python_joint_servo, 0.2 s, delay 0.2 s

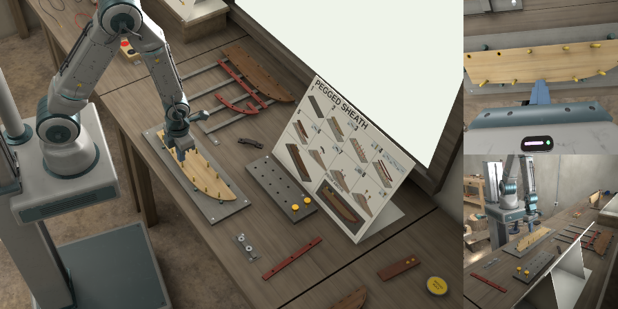R joints 10 29 2 140 -5 12 -16, 379 -41 858, -1 0 -100, 23 -97 -1, 0. Torso joints 553. Base. Camera 128 -1191 2190, 23 62 -75, 94 -35 -1
arm.servo_j([0.167, 0.504, 0.041, 2.440, -0.079, 0.206, -0.285])
arm.gripper.move(0.000)
torso.move(0.553)
base.move(0.000, 0.000, 0.000)

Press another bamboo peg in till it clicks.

arm.servo_j([-0.029, 0.494, 0.024, 2.475, -0.034, 0.179, -0.149])
base.move(0.000, 0.000, 0.001)
